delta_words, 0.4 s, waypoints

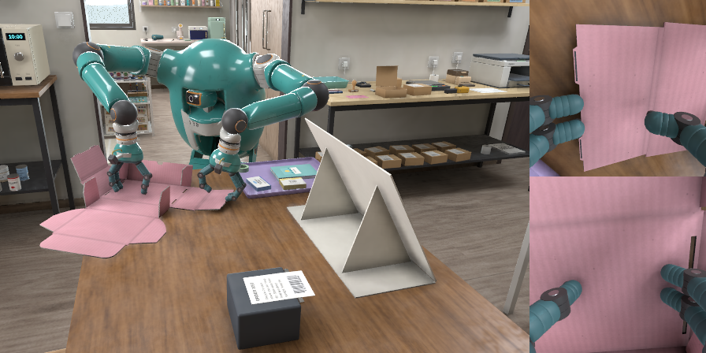R -397 526 1176, -1 100 -1, -96 -1 27, 71, tips 0 -41 145, 12 46 146, -12 47 146. L -130 523 1128, -23 97 5, -94 -23 24, 48, tips 0 30 130, 12 -35 132, -12 -35 132. Base. Camera 545, 1 38 93, 100 -2 0

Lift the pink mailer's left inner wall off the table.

R left 2 down 19 away 2 tipright 1 open 1t500497501i500498501m500498500 L left 35 up 36 away 8 tipaway 0 close 15t500501500i500515496m500516496 B500500500
